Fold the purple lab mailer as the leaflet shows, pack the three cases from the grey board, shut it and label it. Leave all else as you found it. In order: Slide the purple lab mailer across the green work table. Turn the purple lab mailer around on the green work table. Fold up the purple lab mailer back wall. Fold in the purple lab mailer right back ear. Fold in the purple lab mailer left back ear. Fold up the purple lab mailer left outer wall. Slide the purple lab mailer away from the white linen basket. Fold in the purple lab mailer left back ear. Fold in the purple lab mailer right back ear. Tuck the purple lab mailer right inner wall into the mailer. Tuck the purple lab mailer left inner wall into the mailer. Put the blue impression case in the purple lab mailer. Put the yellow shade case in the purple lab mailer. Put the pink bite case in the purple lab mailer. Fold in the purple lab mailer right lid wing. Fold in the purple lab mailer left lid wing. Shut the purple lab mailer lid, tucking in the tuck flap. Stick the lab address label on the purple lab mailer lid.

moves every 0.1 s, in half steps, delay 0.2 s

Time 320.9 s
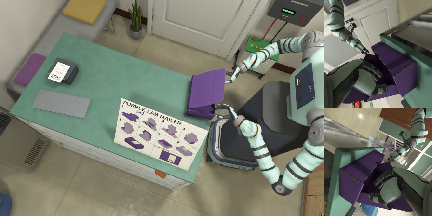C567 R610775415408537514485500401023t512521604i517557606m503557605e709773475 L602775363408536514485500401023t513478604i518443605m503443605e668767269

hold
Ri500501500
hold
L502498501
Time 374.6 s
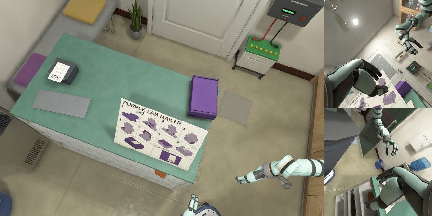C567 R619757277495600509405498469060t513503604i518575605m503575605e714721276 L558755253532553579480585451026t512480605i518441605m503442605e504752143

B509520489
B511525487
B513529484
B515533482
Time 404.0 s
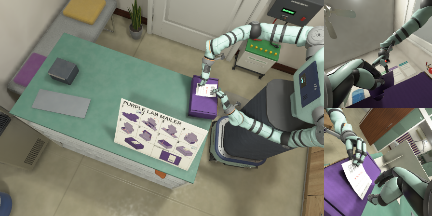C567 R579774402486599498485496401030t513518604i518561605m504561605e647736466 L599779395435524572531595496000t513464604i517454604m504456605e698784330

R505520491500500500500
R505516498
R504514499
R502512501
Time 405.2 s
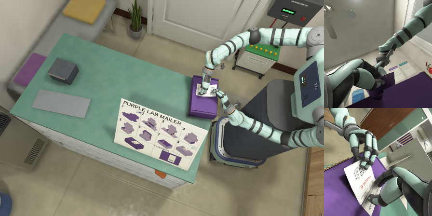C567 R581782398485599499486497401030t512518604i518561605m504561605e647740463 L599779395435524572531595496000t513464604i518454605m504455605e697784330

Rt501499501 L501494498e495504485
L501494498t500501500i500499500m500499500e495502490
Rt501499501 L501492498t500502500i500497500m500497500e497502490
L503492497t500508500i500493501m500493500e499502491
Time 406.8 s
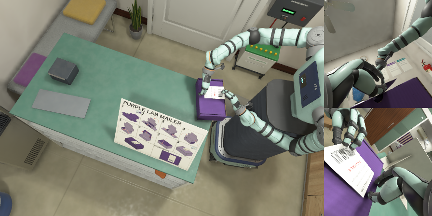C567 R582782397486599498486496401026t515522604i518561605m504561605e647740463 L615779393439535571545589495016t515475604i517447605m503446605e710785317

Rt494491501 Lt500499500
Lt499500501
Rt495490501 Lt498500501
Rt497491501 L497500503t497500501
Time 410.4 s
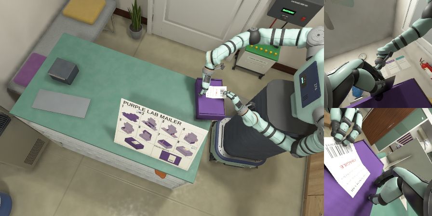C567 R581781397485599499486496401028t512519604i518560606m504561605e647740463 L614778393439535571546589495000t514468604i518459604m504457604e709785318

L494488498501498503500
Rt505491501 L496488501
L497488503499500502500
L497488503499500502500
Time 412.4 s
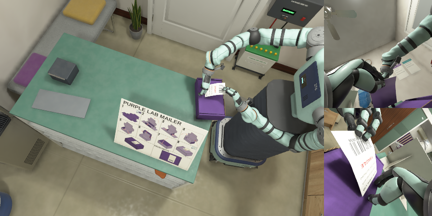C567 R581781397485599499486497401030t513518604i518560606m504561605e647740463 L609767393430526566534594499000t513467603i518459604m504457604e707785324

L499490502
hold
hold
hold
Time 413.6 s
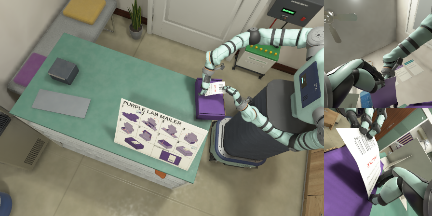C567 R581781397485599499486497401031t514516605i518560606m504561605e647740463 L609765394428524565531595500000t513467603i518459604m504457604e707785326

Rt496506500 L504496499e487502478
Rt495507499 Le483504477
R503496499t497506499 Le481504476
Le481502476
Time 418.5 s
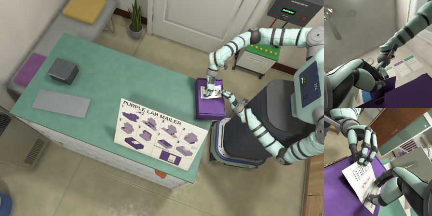C567 R588782395485599497496496400030t512518604i517561605m504561605e649742465 L607778394426526562534594501000t513469604i518459604m504457604e689784307

R500512500500498500500 Lt500503500i500496500m500496500
Lt500507500i500491500m500492500
Lt500508500i500491501m500492501
Lt500508500
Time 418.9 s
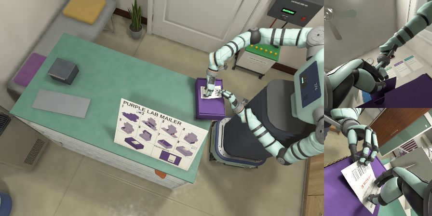C567 R588782395485599497497497400029t512518605i518561605m504561605e649741465 L607778394426526562534594501006t513472604i518454604m504453604e689784307

Rt502499500i500500499 Lt500506501i500496501
hold
hold
Rt503499501i500500501 L500498500t501501500i500499500
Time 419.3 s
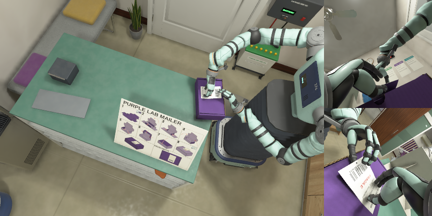C567 R588782395485599497497497400029t512518604i518561605m504561605e649741465 L607778394426526562534594501021t512480605i518447605m504447605e689784307

R502510501 Lt501500500
Rt502500501i500501501 Lt501499500m500499500
Rt501505499i500498499m500498499 Lt501498500
Rt501507499i500497499 Lt501498500
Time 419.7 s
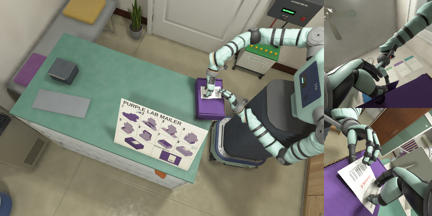C567 R588782395485599497497497400029t512518605i518560605m504561605e649741465 L607778394426526562534594501022t512480605i518446605m504446605e689784307

Rt501505499i500498499 Lt501498500
Rt501503500 Lt501498500
Rt501502500i500501501m500501501 L498498499
Rt501501500
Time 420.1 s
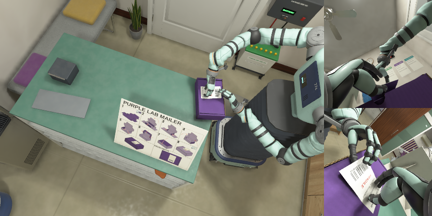C567 R588782396485599497497497400027t512519604i518559604m504559604e649741465 L607778394426526562534594501019t513478605i518446605m504446605e689784307

L500498500t501499500
Rt501501500
Rt501500500i500502500
L504498499t501500500
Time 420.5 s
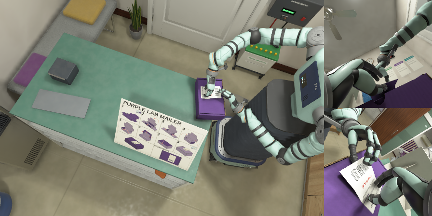C567 R588782395485599497497496400027t512519604i518558605m504560605e649742465 L607778394426526562534594501018t513477604i518446605m504446605e689784307

L509498499
L513496500t501500500
R501498498t501501501 L501498498
Rt501503500i500501500 L499496497
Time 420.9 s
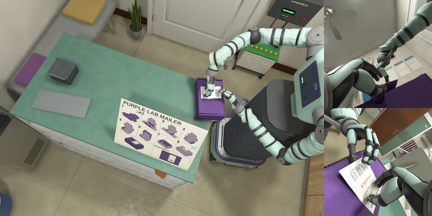C567 R588782395486599497497496400028t512519604i518559605m504560605e649742465 L608778394426526562534594501019t511478605i518446605m504446605e690784307

L501496498t502500500
hold
hold
hold
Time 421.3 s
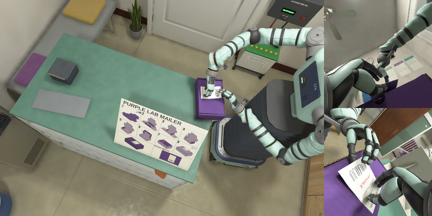C567 R587782395486599497497496400027t512520604i518560605m504560605e649741465 L608778394426526562534594501019t514477605i518446605m504446605e690784307

Rt500501500
R503500499t500497501i500501501m500501500 Lt500500499
R503504499
R502508501500502500500t501496501 Lt499500499
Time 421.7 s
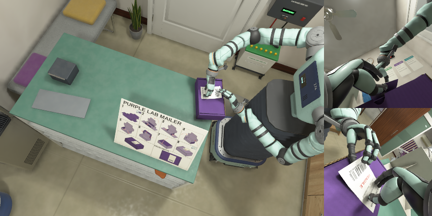C567 R588782395486599497497496400027t512520604i518560605m504560605e649742465 L608778394426526562534594501019t514477604i518446605m504446605e690784307

R502510501
Rt501496501 L504498499t499499500
L509498499
Rt502495501 L511496500
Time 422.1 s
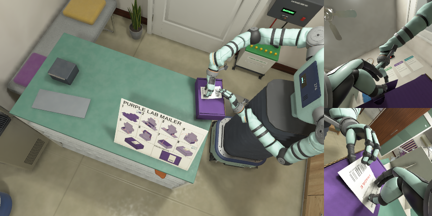C567 R588782395485599497496496400028t512520604i518560605m504561605e649742465 L608778394426526562534594501020t512478604i518446605m504446605e690784307

Ri500501500 L511496500
R502512501 Lt502498500
Rt502494501 L507498498
Lt503498500
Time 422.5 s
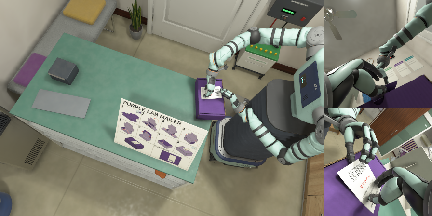C567 R588782395485599497496496400028t512520604i518560605m504561605e649742465 L609778394426526562534594501020t511478604i518446605m504446605e691785307

hold
Rt503494501i500502501 Lt504498500
Rt503493501 Lt501499500
L503498499t500499500
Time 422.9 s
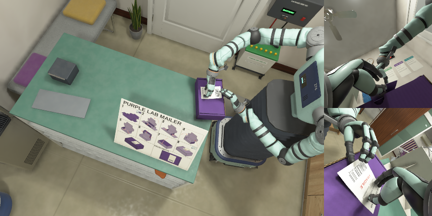C567 R588782395485599497496497400028t512519604i518560605m504561605e649742465 L610778394426526562534594501018t513477604i518446605m504446605e691785307

L511496500
Rt504493501i500501500 L519496500
L521496501t499500500
Ri500501499 L521496501
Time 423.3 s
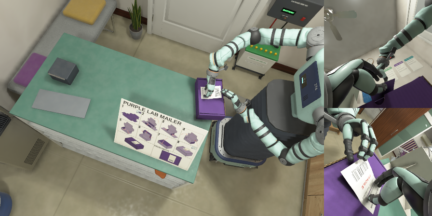C567 R588782395485599497496497400029t512519604i518561606m504561605e649742465 L613777394426526562534594501017t513476604i518446605m504446605e693785306

L513498500
Rt505493501
Ri500499500 L500498500
Rt505492501
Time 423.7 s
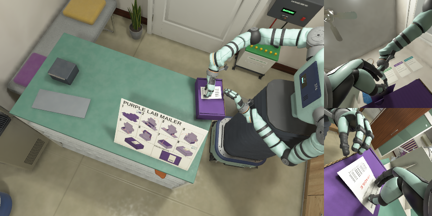C567 R588782395485599497496497400030t512519604i518561605m504561605e649742465 L615777394426526562534594501017t513476604i518446605m504446605e695785306

hold
Rt505492501 L506500500501502496500
L525504501500504487500
L540508500499506478500
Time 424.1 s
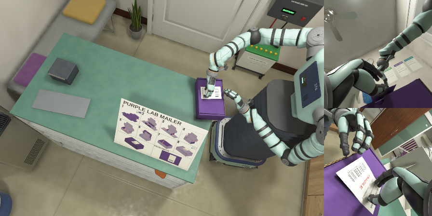C567 R588782395485599498496497400029t512518604i518560605m504561605e649741465 L616778394427528563537593501017t513476604i518446605m504446605e696785306

Rt505492501 L541512493503508475500
L530520487503510474500
L516526480506512472500
R501508504t506492501 L505530481507510475500
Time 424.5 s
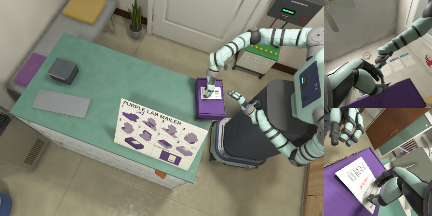C567 R588782395485599498496497400029t512518604i518560605m504561605e648741464 L624781392437539567552585500017t513476604i518446605m504446605e708784306

R501502504 L493536489503506486500
R503492503 L485532499
R503480503 L482518502
R499472502t499501500 L480502501
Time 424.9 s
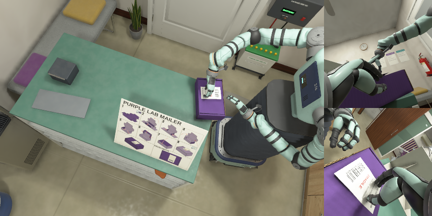C567 R588781395486599497496497400035t516513605i518560605m504561605e649741465 L623789390445543572561579500017t513476604i518446605m504446605e706783301

R490476498t496505500 L481496500
R482486498t496506500 L479496499
R475494499 L475498497m499500500
R468498499t498503499 L475498499
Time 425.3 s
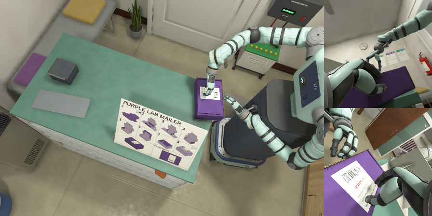C567 R585777395486599497496496400033t514515605i518560605m504561605e647739464 L618790390445543571561579499017t513476604i518446605m504446605e702784302

R468498501 L474498501
R470496502 L476498502
R472496501 L477498500m500500501
R473496499 L477496500e474500501
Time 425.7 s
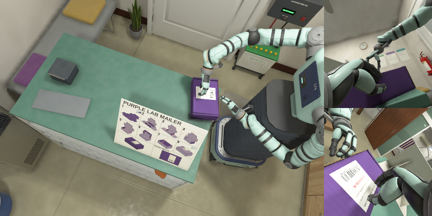C567 R578777395486599497496496400030t513518604i518560605m504561605e644737458 L612790390445543572561579499017t513476604i518446605m503446605e697784303

R472496501 L477496500e474500501
R470498502 L477498500e475498504
R468498499 L477498500
R475496499 L479498499
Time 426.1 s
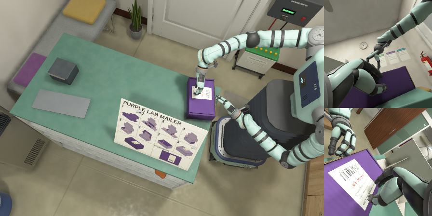C567 R571777395486599496496496400030t513518604i518560605m504561605e640734451 L606790390445543572561579499017t513476604i518446605m503447606e691784303

R489496500 L489498500m501499500
R499496502
L502496501
hold
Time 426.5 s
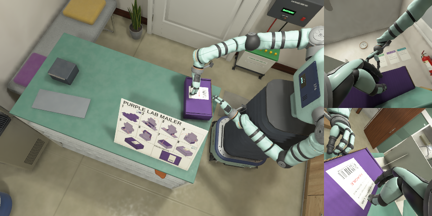C567 R567777395486599497496496400030t513518604i518560605m504561605e639731447 L603790390445543571561579499017t513476604i518446605m504446606e689784303

Lm499500500
hold
L503498499
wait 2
R498510499500504500500 L501498504500504500500
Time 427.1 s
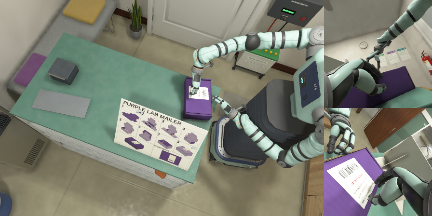C567 R567777395486599497496496400030t513518604i518560605m504561605e639731447 L603790390445543571561579499017t513476604i518446605m503446606e689784303

R494522498500506500500 L500498506500506500500
R496524499500504500500 L501498504
R500518500
R504508501
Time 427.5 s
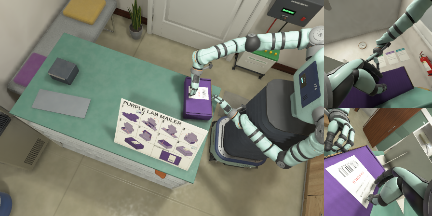C567 R566781395486599497493496400030t512518604i518560605m504561605e639732444 L603790391447543573561579498017t513476604i518446605m503446605e687783302

Rt500500501
R511508500
R520508499t502499501
R526508499t505499501 L500498500
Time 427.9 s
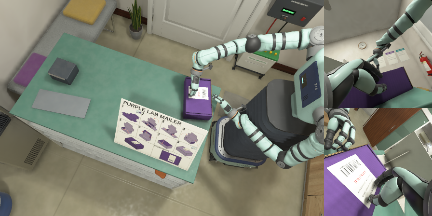C567 R567782395485599498493497400029t509518604i518560605m504561605e639733445 L603790391447543573561579498017t513476604i518446605m503446606e686783302

R530508500t507499501
R521508501t509499501
Rt510499501
Rt511499501i500501501
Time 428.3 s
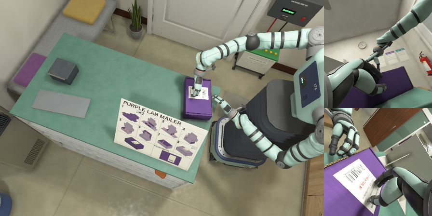C567 R571782395485599498493497400029t507519604i517560605m504561605e641736451 L603790391447543573561579498017t513476604i518446605m503446606e686783302

Rt512499501
R508508501t512499501
R517508500t512499501
R528508499i501501500
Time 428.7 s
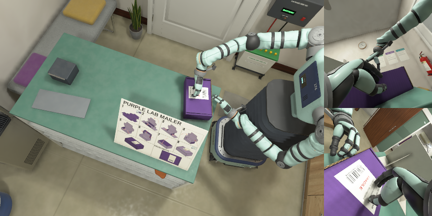C567 R571782395485599498493497400029t510519604i517561606m504561605e641736451 L603790391447543573561579498017t513476604i518446605m503446605e686783302

R532510499t511498501 Lm501500500
R532510501t509499500i500500499
R532510501t509498500
R534510500
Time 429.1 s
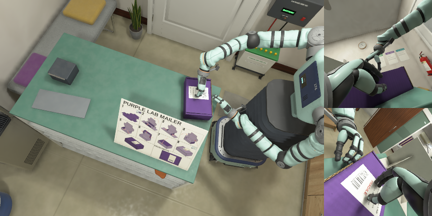C567 R577782395485599498493497400030t514519605i518561606m504561605e644739456 L603790391447543573561579498017t513476604i518446605m504446605e686783302

R534510500t508498500
R532508499t507498500 Lm499500500
R532508499t506498500
R532508499
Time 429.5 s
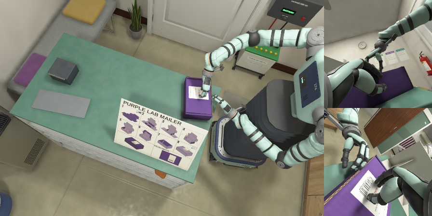C567 R583782394485599498493497400030t516518604i518561605m504561605e647741461 L603790391447543573561579498017t513476604i518446605m504446605e686783302

R532508499t503498501
R530508500
R522508499t502498501
hold
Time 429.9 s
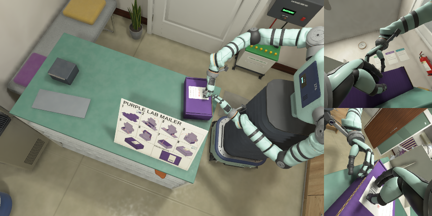C567 R589782394485599498493497400030t515518605i518561605m504561605e650742465 L603790391447543573561579498017t513476604i518446605m503447605e686783302

hold
Lm501499500
R505500504t505495500i500503500m500503500
R507468511t505492500i500505501m500505500
R508434524t503492500 Lt500502500i500498500m500496500
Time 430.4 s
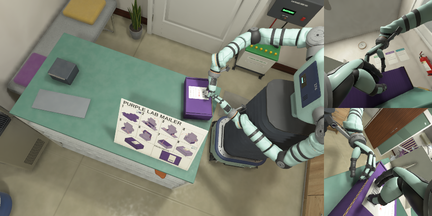C567 R590782394486599498493497400031t514517605i518561605m504561605e650743466 L603790391447543573561579498017t513476604i518446605m504446605e686783302

R517430548t498497500i500502500 L506496500
R525446571t496501500 L511496500t500503500i500497500m499495500
R529460585 L522498499t500505500i500495500m499494500
R529468591 L532496494t500503500i500497500m500498500
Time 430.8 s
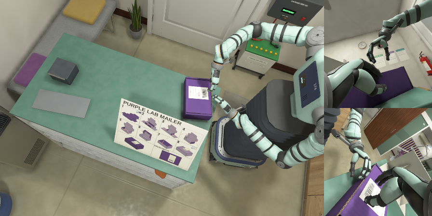C567 R593769405485599497493496400042t515511605i518565605m504566606e653736476 L603790391447543573561579498022t512478604i518444605m504443605e687783302

R529470591 L532478471t500503500i500497500m500498500
R528470582 L529462444
R518480549 L527454431
R507494515 L524454432
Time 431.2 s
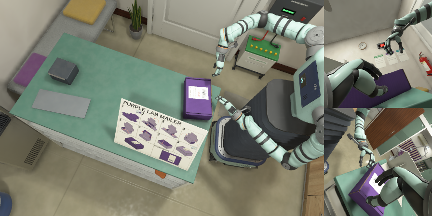C567 R599762426485599497493496400040t513513605i518565605m504566606e662731490 L611785383447544573562579497029t512481604i518440605m503439605e697783299

L515470459
hold
L498496499500500500500
hold
